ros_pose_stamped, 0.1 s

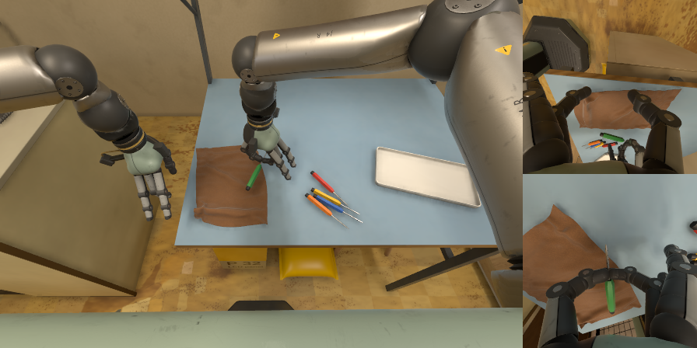R 540 -8 43, -3 -5 -100, -39 -92 5, 0, tips 0 -9 128, 23 83 143, 0 5 130, -23 83 143. L 460 232 71, 0 -18 -98, 100 2 0, 54, tips 0 36 145, 23 -101 131, 0 -36 147, -23 -102 129. Base. Camera 127 1 577, 57 -1 -82, -1 -100 0
right_pose: {position: {x: 0.5404, y: -0.0082, z: 0.0435}, orientation: {x: 0.980, y: -0.198, z: -0.008, w: 0.026}}
right_gripper: {position: 0.0000}
right_thumb: {thumb_x: 0.0000, thumb_y: -0.0094, thumb_z: 0.1281}
right_index: {index_x: 0.0230, index_y: 0.0826, index_z: 0.1429}
right_middle: {middle_x: 0.0000, middle_y: 0.0049, middle_z: 0.1297}
right_ring: {ring_x: -0.0230, ring_y: 0.0826, ring_z: 0.1433}
left_pose: {position: {x: 0.4595, y: 0.2321, z: 0.0707}, orientation: {x: 0.698, y: 0.710, z: -0.064, w: 0.063}}
left_gripper: {position: 0.0541}
left_thumb: {thumb_x: 0.0000, thumb_y: 0.0363, thumb_z: 0.1446}
left_index: {index_x: 0.0230, index_y: -0.1006, index_z: 0.1310}
left_middle: {middle_x: 0.0000, middle_y: -0.0355, middle_z: 0.1466}
left_ring: {ring_x: -0.0230, ring_y: -0.1025, ring_z: 0.1294}
base: {forward: 0.0000, left: 0.0000, turn_left: 0.000}

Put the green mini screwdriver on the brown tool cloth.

right_pose: {position: {x: 0.5305, y: -0.0020, z: 0.0446}, orientation: {x: 0.961, y: -0.274, z: -0.010, w: 0.026}}
right_gripper: {position: 0.0003}
right_thumb: {thumb_x: 0.0000, thumb_y: -0.0075, thumb_z: 0.1271}
right_index: {index_x: 0.0230, index_y: 0.0822, index_z: 0.1431}
right_middle: {middle_x: 0.0000, middle_y: 0.0018, middle_z: 0.1275}
right_ring: {ring_x: -0.0230, ring_y: 0.0825, ring_z: 0.1434}
left_pose: {position: {x: 0.4594, y: 0.2323, z: 0.0707}, orientation: {x: 0.698, y: 0.710, z: -0.064, w: 0.063}}
left_gripper: {position: 0.0544}
left_thumb: {thumb_x: 0.0000, thumb_y: 0.0366, thumb_z: 0.1446}
left_index: {index_x: 0.0230, index_y: -0.1038, index_z: 0.1279}
left_middle: {middle_x: 0.0000, middle_y: -0.0357, middle_z: 0.1464}
left_ring: {ring_x: -0.0230, ring_y: -0.1025, ring_z: 0.1296}
base: {forward: 0.0000, left: -0.0001, turn_left: 0.000}
